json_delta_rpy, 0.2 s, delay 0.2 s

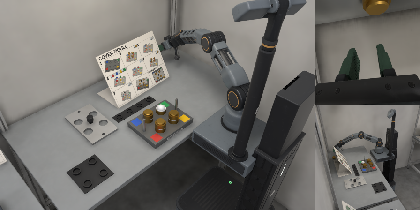R 770 -191 1001, 78 4 -62, -5 100 0, 35. Base. Camera -421 1027 1967, 54 -53 -65, -70 -72 1

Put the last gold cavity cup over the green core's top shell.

{"arm": {"position": {"x": -0.3, "y": -0.7, "z": -0.1}, "grip": 0.70}}
